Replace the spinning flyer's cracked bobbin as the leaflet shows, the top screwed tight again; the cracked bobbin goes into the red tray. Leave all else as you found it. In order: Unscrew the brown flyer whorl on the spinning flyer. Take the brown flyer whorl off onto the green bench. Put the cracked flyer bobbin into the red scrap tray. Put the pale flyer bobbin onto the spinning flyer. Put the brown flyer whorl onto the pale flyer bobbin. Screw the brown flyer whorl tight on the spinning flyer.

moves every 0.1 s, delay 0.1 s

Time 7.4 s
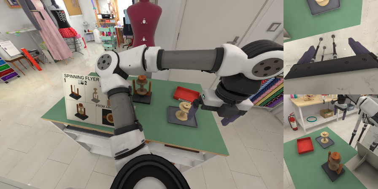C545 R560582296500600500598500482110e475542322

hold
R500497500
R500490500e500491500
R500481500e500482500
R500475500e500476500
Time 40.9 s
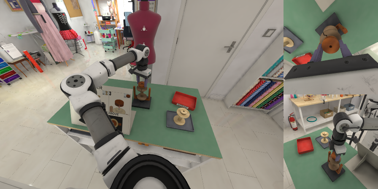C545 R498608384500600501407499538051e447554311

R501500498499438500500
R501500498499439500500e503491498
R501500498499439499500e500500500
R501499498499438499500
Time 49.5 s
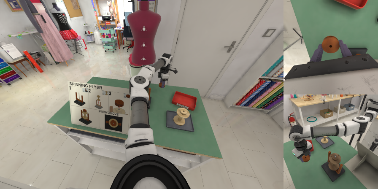C545 R543635413500600500507500400052e500578335

R504541505500490500500
R502530502500493500500
R500519500500496500500
R500512500
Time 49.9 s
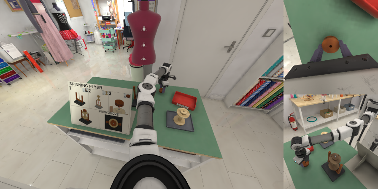C545 R545651415500600500520500402052e504585335

R500508500
R501506500500500500516
hold
hold
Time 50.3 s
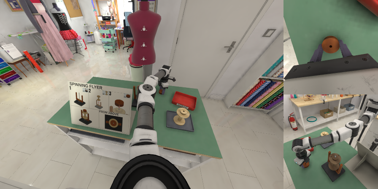C544 R545653416500600500520500402051e505586335

hold
hold
hold
hold
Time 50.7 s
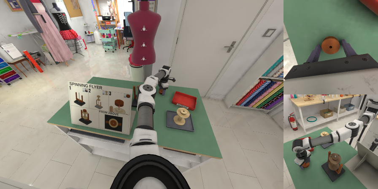C545 R545654415500600500520500402068e505586335

R500500500
hold
hold
hold
R500489500
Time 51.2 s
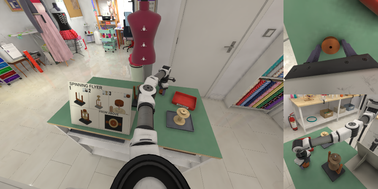C545 R545654415500600500520500402068e505586335

R499477499500500500494
R496461498
R493452496
R487447493
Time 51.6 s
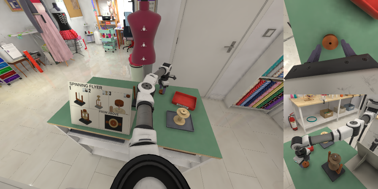C545 R544643415500600500520500402062e501579335

R482449488500500500500
R476452484
R471455481e457479490
R466461478e454481487
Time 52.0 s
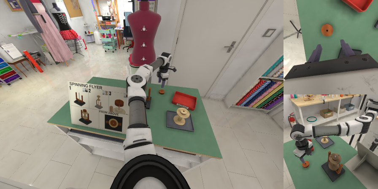C545 R536623410500600500520500402062e486568333

R462465475
R460468474
R459469473
R459470473
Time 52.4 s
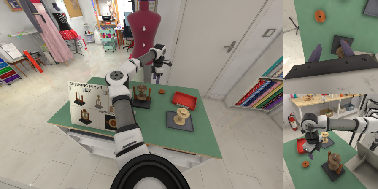C545 R522609400500600501520501402062e467560326

R459470473
R461472475
R464476477
R472490481
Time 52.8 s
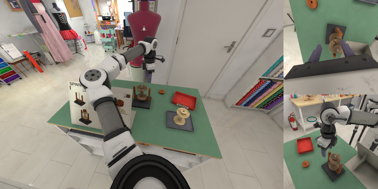C545 R506597389500600500520500402062e453554315

R479503486
R489513492
R495514497500500500500
R499510500
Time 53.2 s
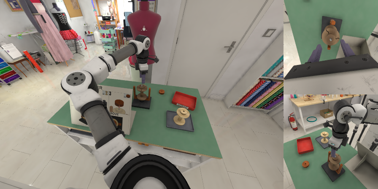C545 R498599384500600500520500402062e447555311

R500505500
hold
R500501500
hold
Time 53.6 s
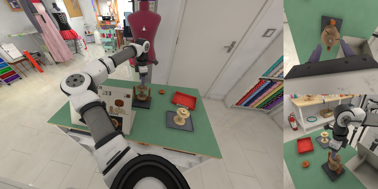C545 R498601384500600500520500402062e447555311

hold
R500512500
R499524500
R499528500
R499523500
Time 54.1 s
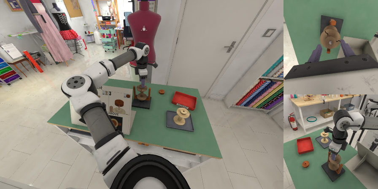C545 R498608384500600500520500402062e446559311

R500516500
R500511500
hold
hold
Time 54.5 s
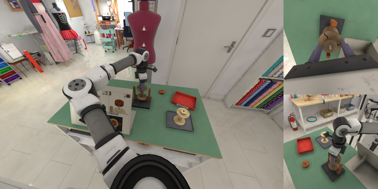C545 R498613384500600500520500402062e445561312

hold
R500500500500500500460
R500500500500500500460
R500500500500500500460
R500500500500500500460
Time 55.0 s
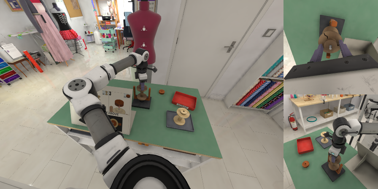C545 R498613384500600500520500402039e445561312

R500500500500500500461
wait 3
R500488500
R500476500
R500463500500501500500
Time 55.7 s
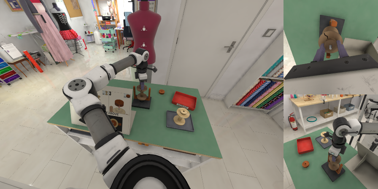C545 R498610384500600500520500402038e446559311

R500458500
R500455501500501500500
R500455501500501500500e509484500
R500455500e510483500
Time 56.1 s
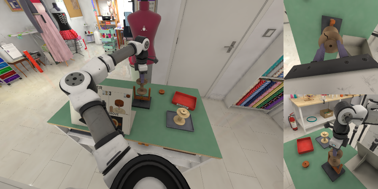C545 R498593384500600500519500402038e449551311

R501455500500501500500
R508456501500501500500
R517461501
R530476500500501500500
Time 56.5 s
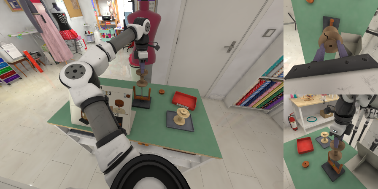C545 R500575384500600500518500402038e455543312

R541492500
R550507501500501500500
R554516501500501500500
R556521500500501500500
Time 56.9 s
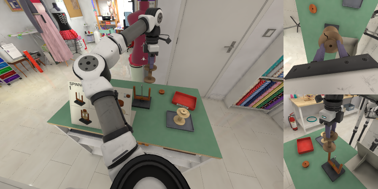C545 R517573384500600500517500401038e466542318

R556522500500501500500
R555521500
R555521500501501500500
R555521500e536513516
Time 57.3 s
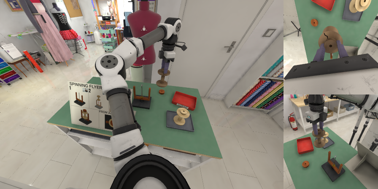C545 R539582385500600499516500401038e479545324

R556521500500501500500
R556521500500501499500
R556521500
R554522500500501500500
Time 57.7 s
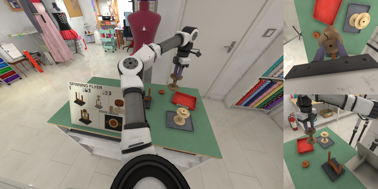C545 R562590385500600500514500401038e496551330

R554523500500501500500
R549530500
R541535500501501500500
R527538500
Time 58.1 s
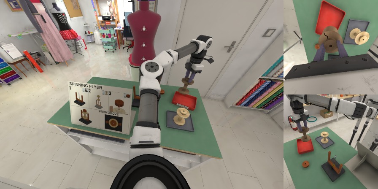C545 R582601385500600499513499401038e513557331

R516535500
R507527500500501499500
R503519500
R500511500
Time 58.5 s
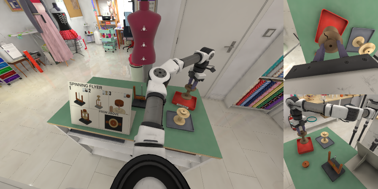C545 R589614385500600500512500401038e516563332

R500506500
hold
hold
hold
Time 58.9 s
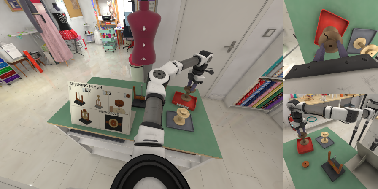C545 R589616385500600500512500401038e516564333

R500510500
R500521499
R499527499
R499523500
R499516500
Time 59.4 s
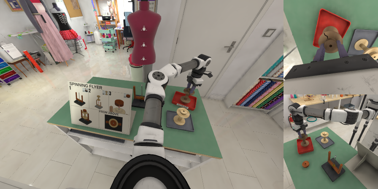C545 R589624385500600500512500401038e515568333

R500511500
R500508500
R500506500500500500524
hold
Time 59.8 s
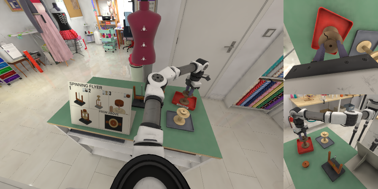C545 R589628385500600500512500401038e515569334

hold
hold
hold
R500501500
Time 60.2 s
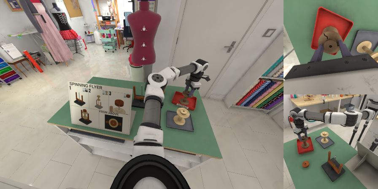C545 R589629385500600500511500401062e515570334

hold
hold
R500491500500502500500
R499479499500505500500
R496466493500509500500
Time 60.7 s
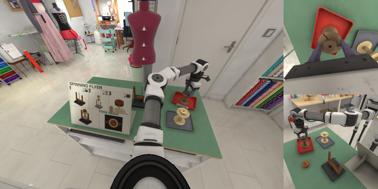C545 R589627385500600500510500400062e515568333

R492463484500511500500
R486468472500512500500
R480478461500512500500
R476487454499513500500
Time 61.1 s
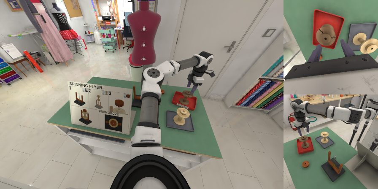C545 R585614377500600501495501400062e504560333

R475492451499513500500e457492496
R475495450499512500500e460495495
R475496450499512500500
R476496452499512500500
